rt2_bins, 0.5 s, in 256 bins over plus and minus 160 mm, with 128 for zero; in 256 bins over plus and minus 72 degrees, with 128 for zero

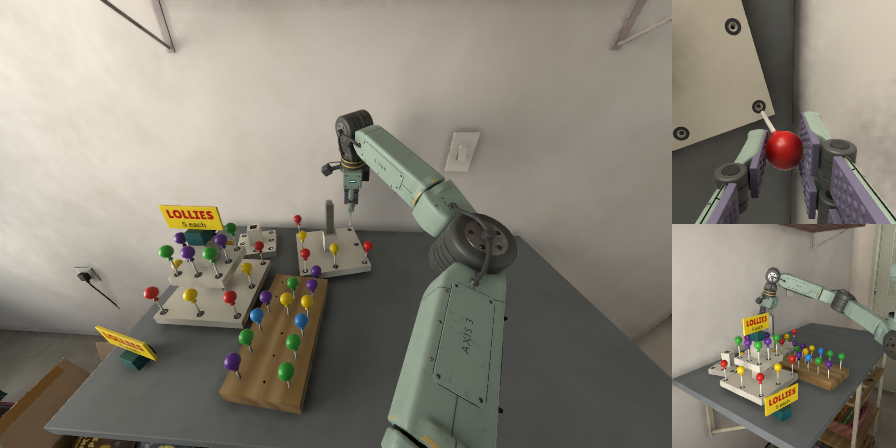R 842 241 141, 28 9 -96, 90 32 29, 22. Base. Camera 238 35 472, 77 33 -54, 39 -92 0

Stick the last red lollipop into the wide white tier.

0 128 128 105 128 128 128 216 128 128 128
